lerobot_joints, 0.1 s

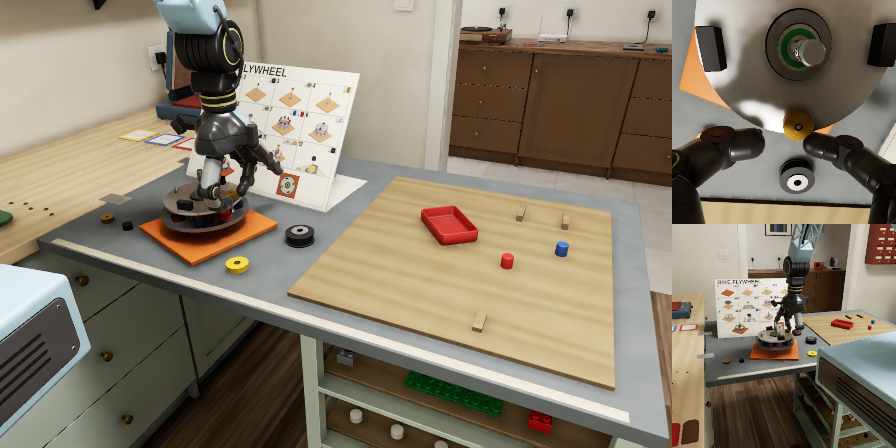R joints -3 37 -3 115 4 26 2, 666 6 84, 5 0 -100, 99 -9 5, 32, tips 0 -28 158, 30 120 162, 0 27 160, -30 123 159. Torso joints 549. Camera -69 -413 474, 84 25 -48, 28 -96 -2
{"j1.pos": -3.0, "j2.pos": 36.6, "j3.pos": -3.0, "j4.pos": 114.8, "j5.pos": 4.4, "j6.pos": 25.6, "j7.pos": 1.9, "grip.pos": 21, "thumb_x.pos": 0.0, "thumb_y.pos": -28.5, "thumb_z.pos": 157.7, "index_x.pos": 30.3, "index_y.pos": 119.7, "index_z.pos": 161.5, "middle_x.pos": 0.0, "middle_y.pos": 26.6, "middle_z.pos": 160.4, "ring_x.pos": -30.3, "ring_y.pos": 122.8, "ring_z.pos": 158.8, "t1.pos": 548.9}

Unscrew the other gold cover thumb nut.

{"j1.pos": -7.2, "j2.pos": 36.6, "j3.pos": -3.8, "j4.pos": 114.7, "j5.pos": 4.5, "j6.pos": 25.7, "j7.pos": 5.4, "grip.pos": 21, "thumb_x.pos": 0.0, "thumb_y.pos": -28.8, "thumb_z.pos": 158.2, "index_x.pos": 30.3, "index_y.pos": 124.5, "index_z.pos": 157.6, "middle_x.pos": 0.0, "middle_y.pos": 26.4, "middle_z.pos": 160.4, "ring_x.pos": -30.3, "ring_y.pos": 124.4, "ring_z.pos": 157.4, "t1.pos": 548.8}
